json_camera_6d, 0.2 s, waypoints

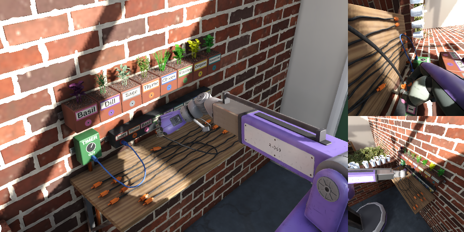R -52 70 1364, -47 32 82, -74 36 -57, 0, tips 16 39 121, 17 62 122, 7 33 70, -8 29 64, -17 31 57. Base. Camera 878, 0 -85 -53
{"arm": {"position": [-0.052, 0.070, 1.364], "rotation": [0.474, 0.878, -0.068, -0.742, 0.358, -0.567], "gripper": 0.000, "thumb": [0.016, 0.039, 0.121], "index": [0.017, 0.062, 0.122], "middle": [0.007, 0.033, 0.070], "ring": [-0.008, 0.029, 0.064], "little": [-0.017, 0.031, 0.057]}, "base": [0.000, 0.000, 0.000]}

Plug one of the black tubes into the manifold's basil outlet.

{"arm": {"position": [-0.076, 0.071, 1.384], "rotation": [0.485, 0.872, -0.060, -0.727, 0.365, -0.581], "gripper": 0.000, "thumb": [0.018, 0.055, 0.114], "index": [0.019, 0.044, 0.116], "middle": [0.007, 0.032, 0.071], "ring": [-0.008, 0.029, 0.063], "little": [-0.016, 0.031, 0.057]}, "base": [0.000, 0.000, 0.000]}
